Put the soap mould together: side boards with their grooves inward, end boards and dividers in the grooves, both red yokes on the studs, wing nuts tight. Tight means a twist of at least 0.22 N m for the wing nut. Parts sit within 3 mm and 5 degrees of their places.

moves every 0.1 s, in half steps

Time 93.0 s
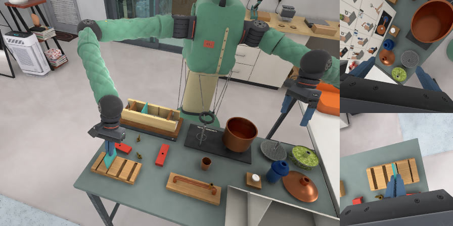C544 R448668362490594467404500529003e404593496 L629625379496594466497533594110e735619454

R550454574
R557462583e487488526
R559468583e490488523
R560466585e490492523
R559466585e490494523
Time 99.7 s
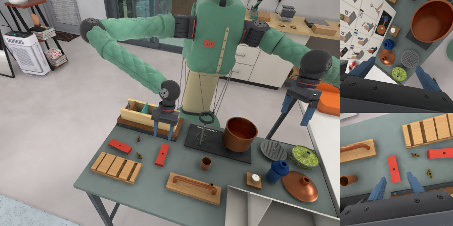C544 R501665383490594468404500528056e414589481 L629625379495594466497534594110e735619454

R506566465e529534458
R503562484498498500500e519532473
R500536498
hold
hold
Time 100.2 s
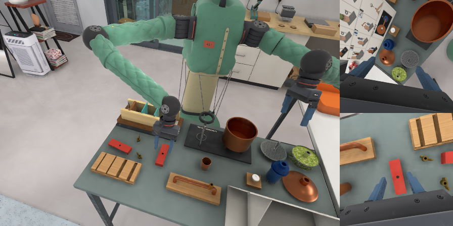C544 R503679375491594467404500527056e417594476 L629625379495594466497534594110e735619454

R500498502
hold
hold
hold
R497498504
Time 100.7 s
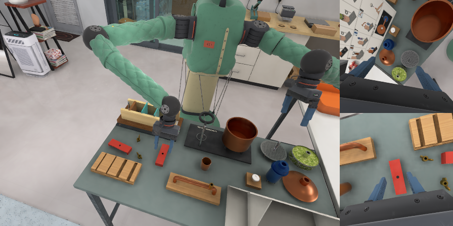C544 R503679375491594467404500527056e417594476 L630625379495594466497533594110e735620454

hold
hold
hold
R500516502
R500534502
